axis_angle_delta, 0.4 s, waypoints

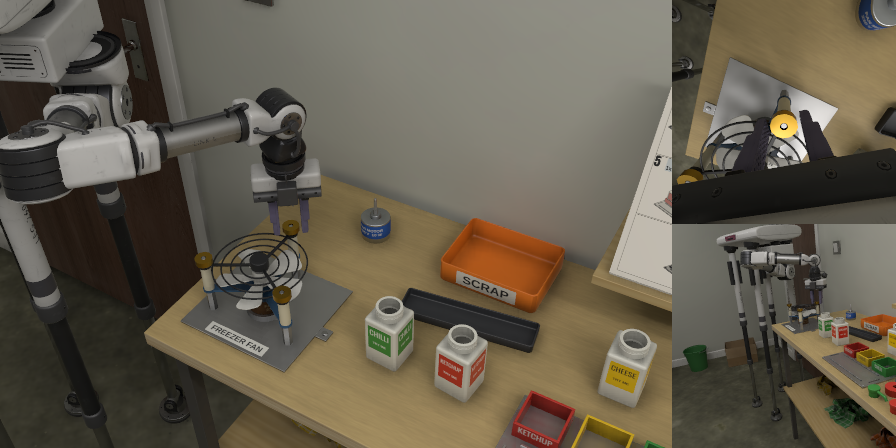R 601 -115 124, -1 0 -100, 97 26 -1, 37. Base. Camera 883 -1124 998, -15 75 -64, 99 16 -5

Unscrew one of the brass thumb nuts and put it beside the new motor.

position: 0.0 0.1 0.0; rotation: 0.00 -0.02 -1.00 17.0; gripper: 0.0
base: 0.0 0.0 0.0
